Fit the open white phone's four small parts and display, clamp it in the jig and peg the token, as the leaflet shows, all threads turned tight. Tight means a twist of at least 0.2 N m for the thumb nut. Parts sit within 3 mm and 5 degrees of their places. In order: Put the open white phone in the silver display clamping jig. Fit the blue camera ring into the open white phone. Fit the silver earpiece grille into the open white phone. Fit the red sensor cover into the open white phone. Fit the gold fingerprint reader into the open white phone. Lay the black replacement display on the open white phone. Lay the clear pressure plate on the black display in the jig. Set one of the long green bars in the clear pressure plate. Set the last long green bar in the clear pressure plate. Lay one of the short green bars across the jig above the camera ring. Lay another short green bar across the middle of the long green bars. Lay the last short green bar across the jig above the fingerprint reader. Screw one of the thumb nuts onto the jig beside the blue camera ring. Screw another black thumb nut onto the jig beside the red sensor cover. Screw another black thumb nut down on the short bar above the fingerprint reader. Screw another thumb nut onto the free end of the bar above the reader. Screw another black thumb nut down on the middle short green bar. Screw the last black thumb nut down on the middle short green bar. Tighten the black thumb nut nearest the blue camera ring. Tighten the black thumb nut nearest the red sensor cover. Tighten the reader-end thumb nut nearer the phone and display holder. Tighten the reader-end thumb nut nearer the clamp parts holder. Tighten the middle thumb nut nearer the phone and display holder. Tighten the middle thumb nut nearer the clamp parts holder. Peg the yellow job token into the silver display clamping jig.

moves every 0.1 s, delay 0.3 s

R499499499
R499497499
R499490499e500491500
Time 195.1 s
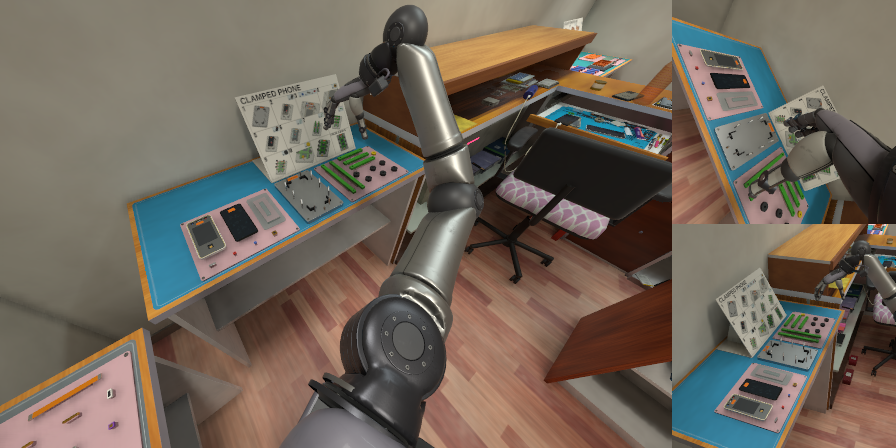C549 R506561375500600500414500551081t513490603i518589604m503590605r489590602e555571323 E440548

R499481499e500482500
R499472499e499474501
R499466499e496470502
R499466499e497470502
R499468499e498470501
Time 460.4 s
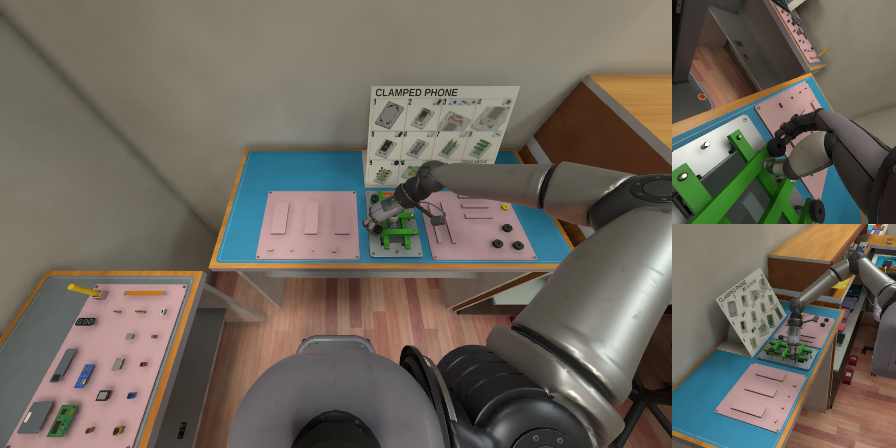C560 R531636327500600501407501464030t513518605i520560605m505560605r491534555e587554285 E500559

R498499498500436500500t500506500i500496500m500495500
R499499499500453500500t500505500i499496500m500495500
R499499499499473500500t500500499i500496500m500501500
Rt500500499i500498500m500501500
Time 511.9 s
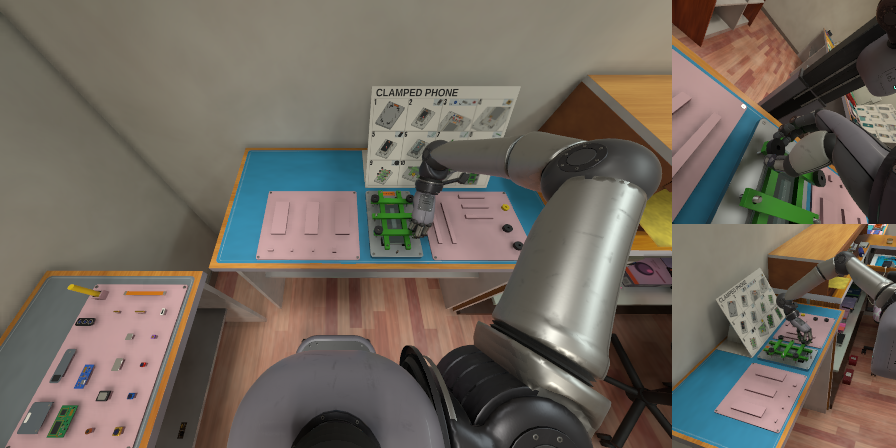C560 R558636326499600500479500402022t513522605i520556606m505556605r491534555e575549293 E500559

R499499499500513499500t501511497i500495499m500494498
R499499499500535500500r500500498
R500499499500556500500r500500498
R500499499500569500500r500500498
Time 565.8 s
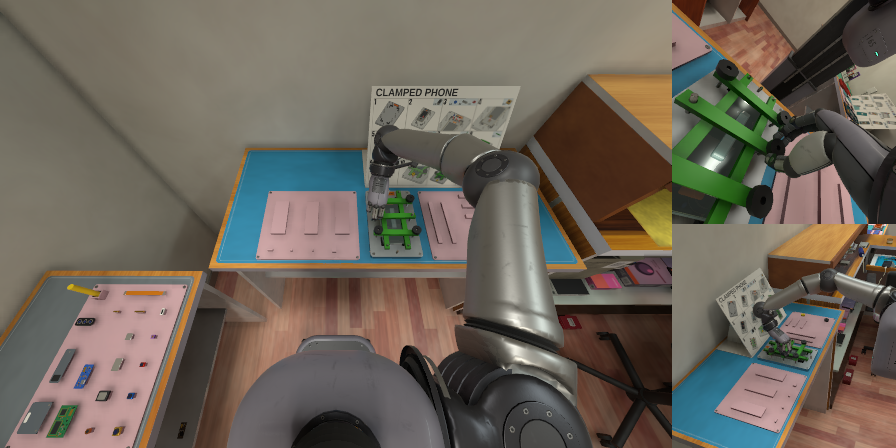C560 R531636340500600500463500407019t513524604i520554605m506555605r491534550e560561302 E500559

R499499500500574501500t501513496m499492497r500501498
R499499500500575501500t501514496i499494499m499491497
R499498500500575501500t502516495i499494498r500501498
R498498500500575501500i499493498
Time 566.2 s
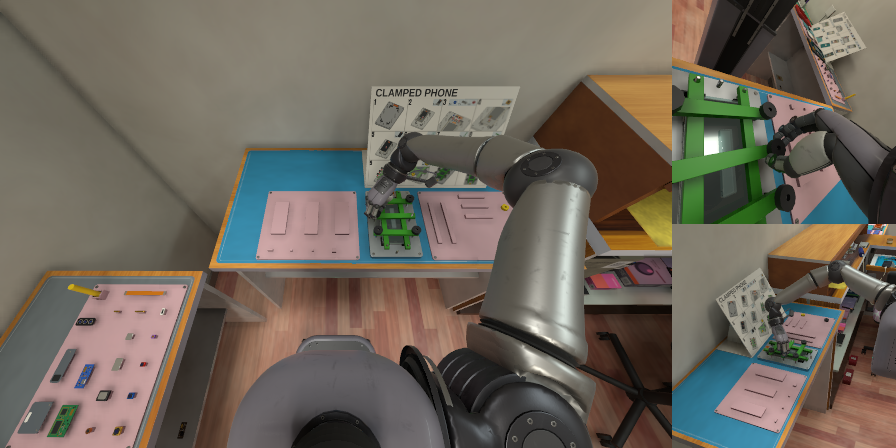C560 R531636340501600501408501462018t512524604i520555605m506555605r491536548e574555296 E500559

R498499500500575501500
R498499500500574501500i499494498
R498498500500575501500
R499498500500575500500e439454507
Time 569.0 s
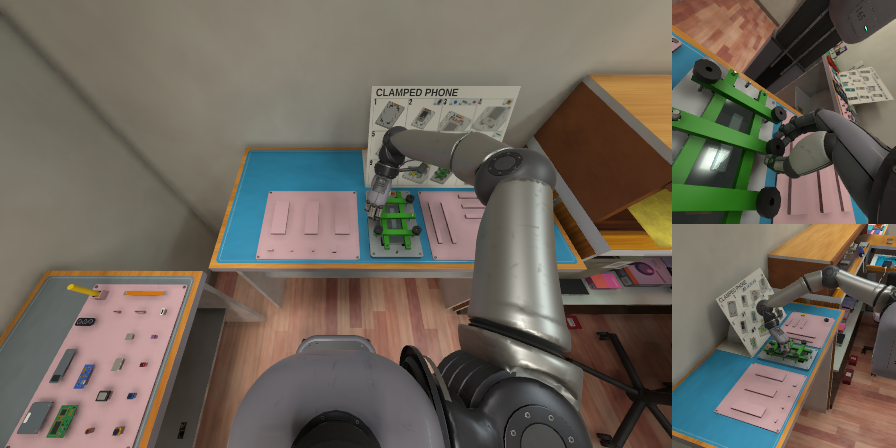C560 R531636340500600500474500403021t513523604i520557606m505556606r491534556e560560303 E500559

Rt501515495i499489497m500490496
R500499499t501515495
R500499499500515500500t501516495i499490497m499490496r500500498
R500499499501537500500r500500498
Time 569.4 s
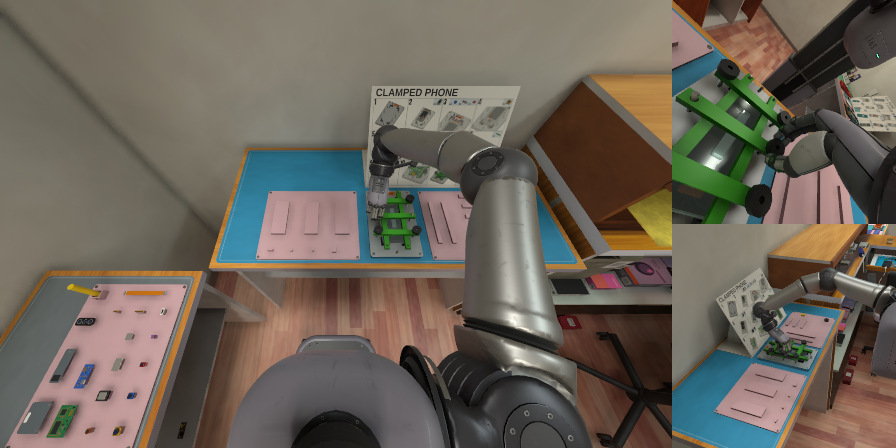C560 R531636340500600500479500402019t513524604i520555605m505555605r491534553e558561303 E500559

R500499499501558500500r500500498
R500499499500569500500m500492497r500500498
R500499499500574501500
R500498499500575501500r500501498
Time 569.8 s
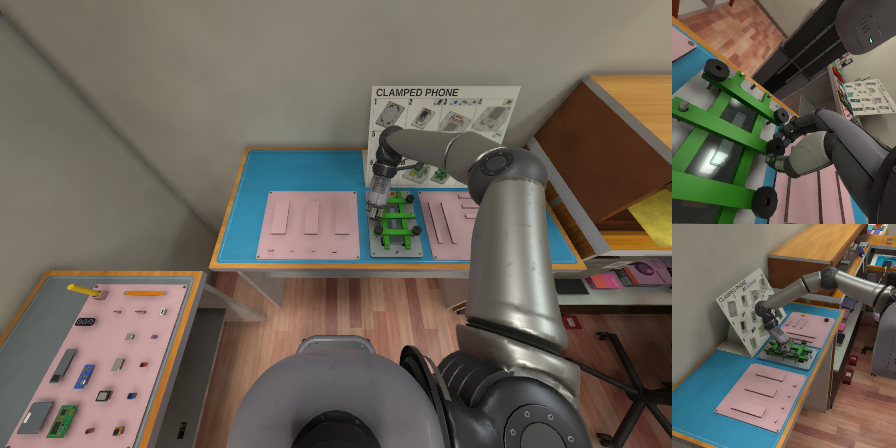C560 R531636340500600501450501413018t512524604i520555605m504554605r491534551e564559301 E500559

R499498499500576501500
R499498499500576501500
R499498500500576501500t504515495r500501498
R498498499500575501500
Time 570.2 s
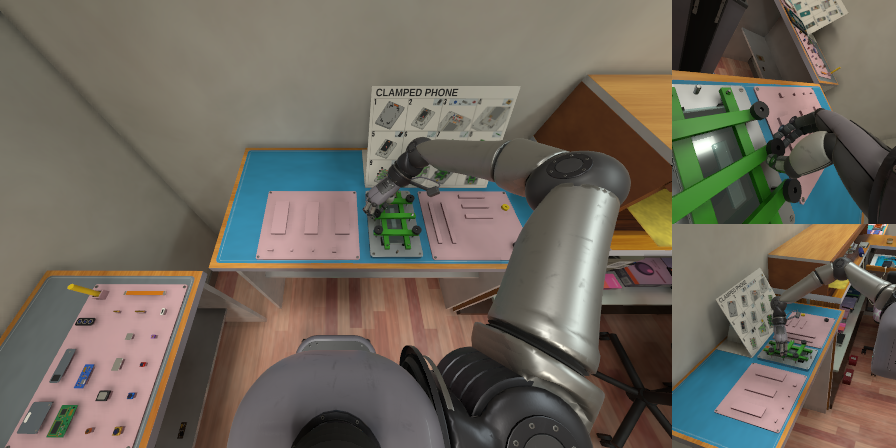C560 R531636340501600501403501477018t511524604i520555605m505554605r491535549e578553292 E500559

R498498499500575501500
R498498499500575501500
R499498499500575500500e432454509
R500498499501575499500
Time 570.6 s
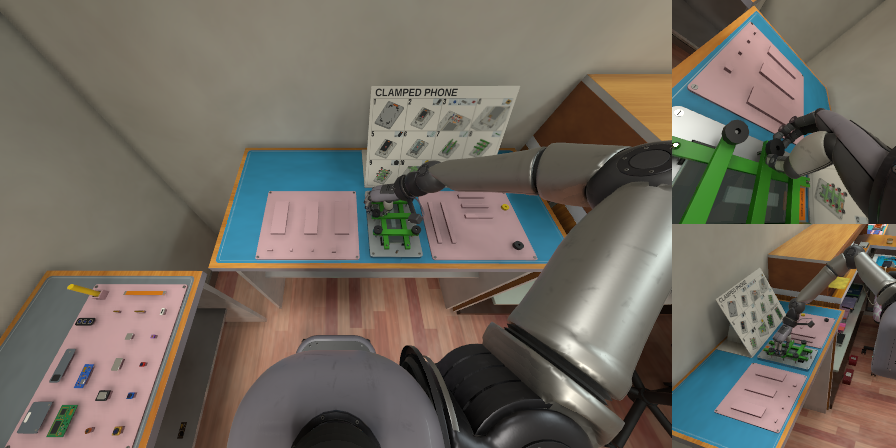C560 R530636340500600499418500557018t511523604i520554605m505553605r491536547e579540285 E500559

R501498499501573498500t505518495i499493498
R501498498501570498500
R500499498501560498500t503511498i499495499m500496499
R499500499501540499500t500501500i500499500m500499500
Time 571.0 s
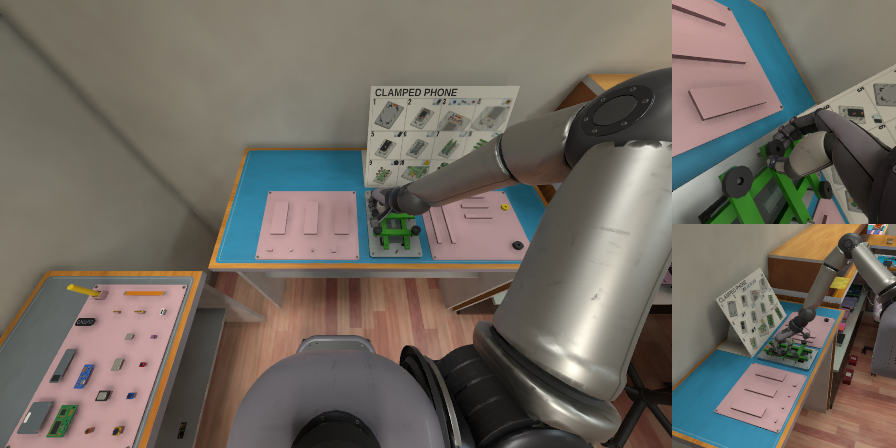C560 R530636340499600499497501600018t511523604i520554605m505553605r491536547e556527289 E500559

R499500499500512499500t499498500i500500499m500501500e486501501
R499500499500478500500t499497500i500502500m500502500e541504502
R499500499499452500500t500496500i500503500m500504500
R499500499500435501500t500496500i499504500m500504500
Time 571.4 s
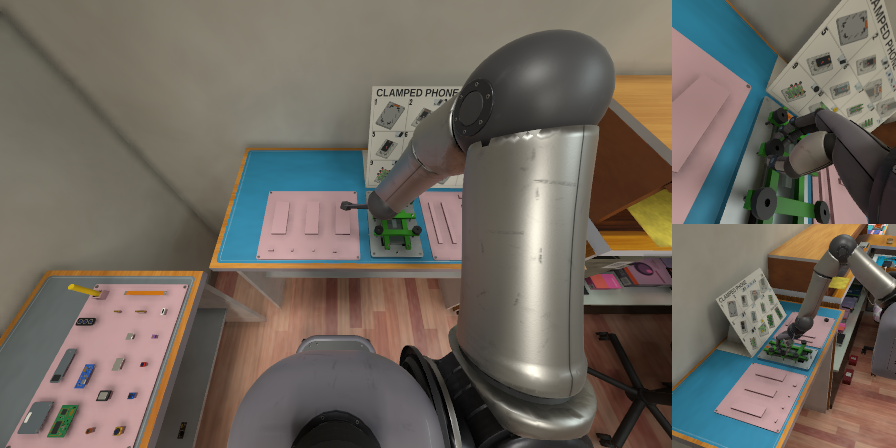C560 R531636341501600500536500593021t510521604i520555605m505554606r491536547e535525289 E500559

R498499499500428501500t500498500
R498500499501426501500t501499500m500503500r500499503
R500500499501425500500t502500500i500501500r500498505
R502500499501425499500r500498506e563549492
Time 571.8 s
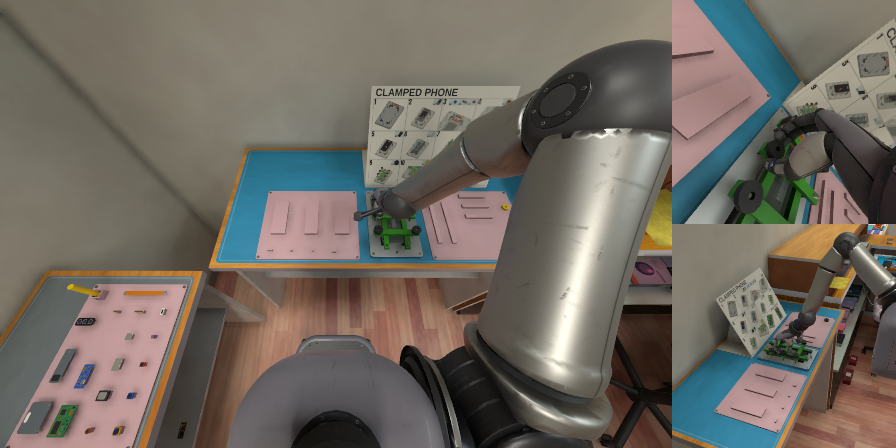C560 R530636341500600499479501598028t510518604i520559605m505558606r491536547e559528288 E500559

R504500499501425499500i500501500r500499505
R504500500501426500500
R503499500500426500500
R502499499500426500500m501501500
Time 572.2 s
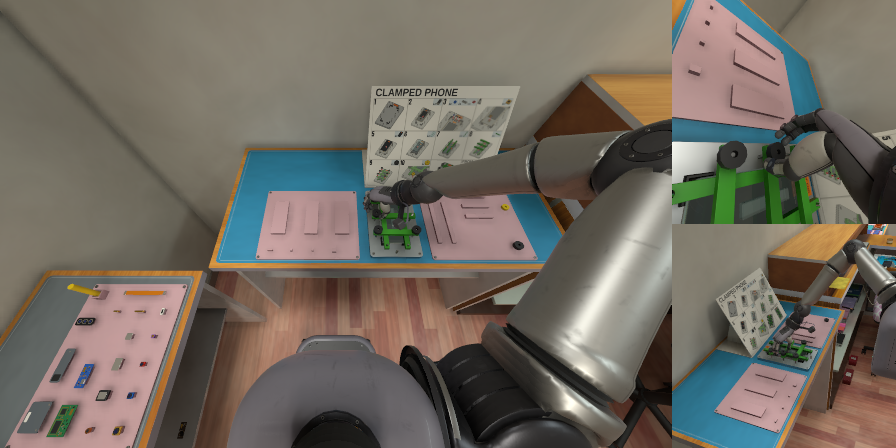C560 R529636340500600500413500549030t512518604i520560605m505560606r491534553e580542286 E500559

R500499499500426500500
R498499498499425501500r500500501
R498499498499425500500t500505500i500495500m500494500
R498499498499425500500
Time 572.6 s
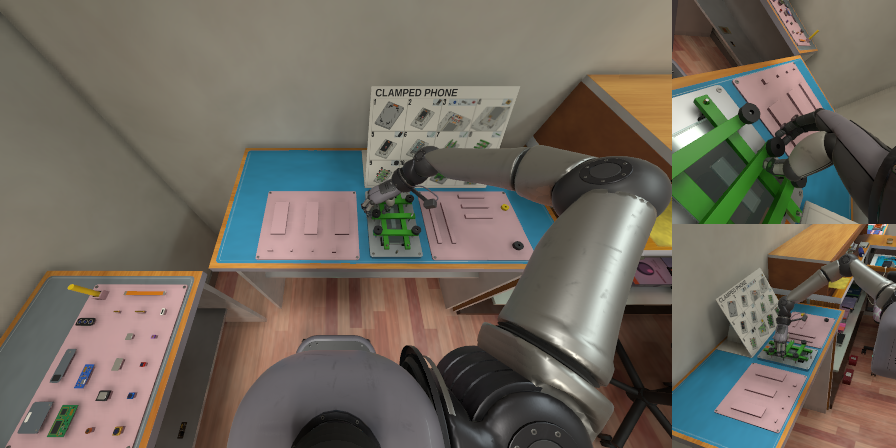C560 R531637341501600501405501469030t512518604i520561605m505561606r491534555e578555293 E500559

R499499498499433500500t500505500i500495500m500494499
R499498498499454500500t500504500i500495500m500499499
R500498499499475500500t500504500i501500500
Rt501504499i500497499m500497499
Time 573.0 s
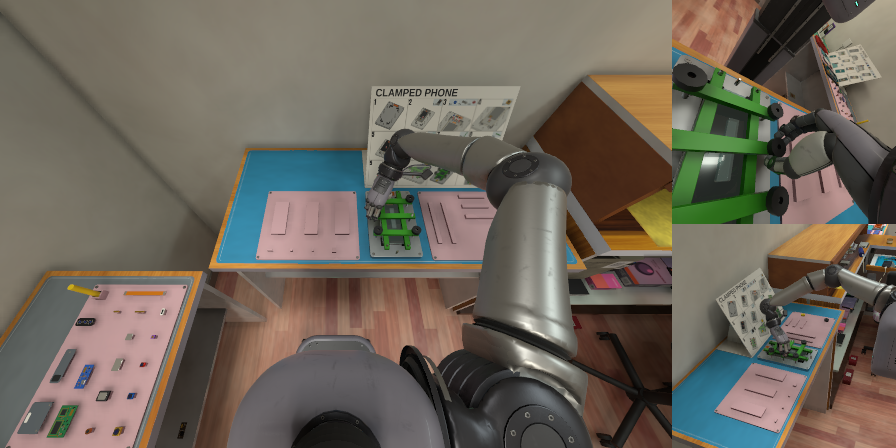C560 R531637340500600501458500409022t512522604i520557605m505556606r491534555e563561302 E500559

R500499499t501510497i499494498m500493498r500500498
Rt501514496i499492498m500491498
R500499499501501499500t501515495i499491497m500491497r500500497
R500499499501517500500
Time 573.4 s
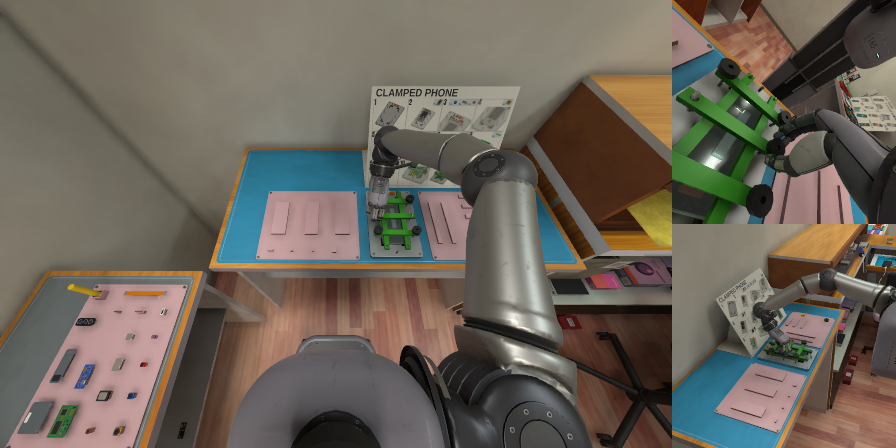C560 R531636340499600499479499402020t513524604i520556605m505555605r491534555e558562303 E500559

R500499499501540500500r500500498
R500499499500560500500t502515495r500500498
R500499499500570500500i498493498r500500498
R500498499499574500500
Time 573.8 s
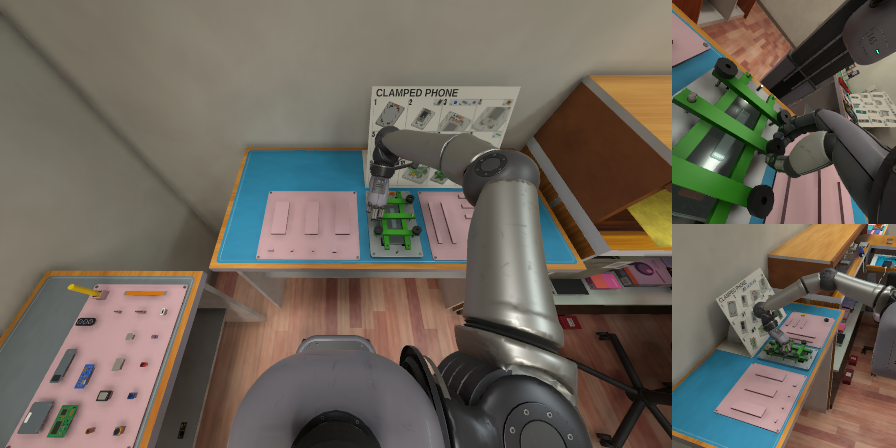C560 R531637340500600500464500407018t512524604i520555605m506554605r491534552e562561302 E500559

R500498499500575501500m499492497r500501498
R499498499500576501500
R499498499500576501500
R498498499500576501500t504515496i499492498r500501498
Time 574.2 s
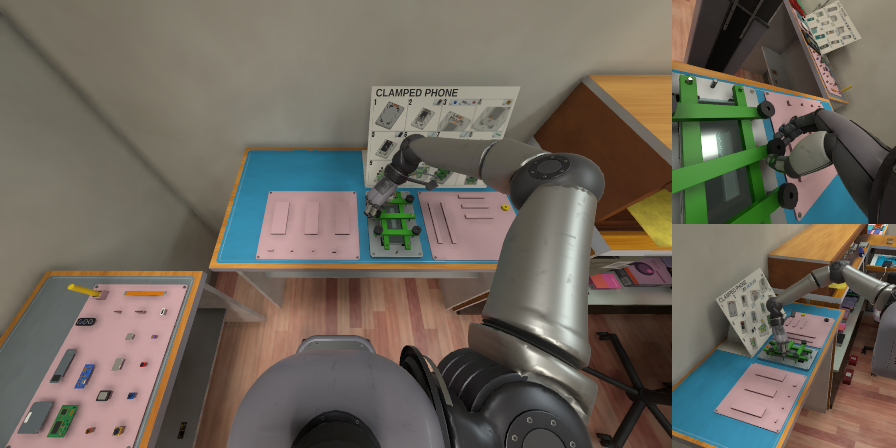C560 R531637340501600501409501459018t511524604i520555605m506554605r491534550e576556294 E500559

R498498499500576501500
R497498499500575501500
R498498499500575501500
R499498499501575500500e427453510
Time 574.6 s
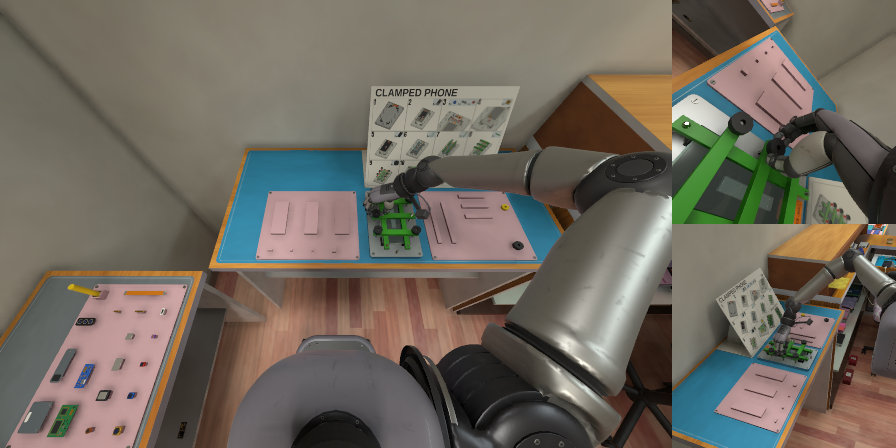C560 R530637341501600500409501541018t512523604i520554605m505553605r491535548e581545286 E500559

R500498499501575499500
R501499499501573498500
R501499499500570498500t505518494i499495498m500494497r500501500
R500499498501549498500t503510497i499497499m500497499
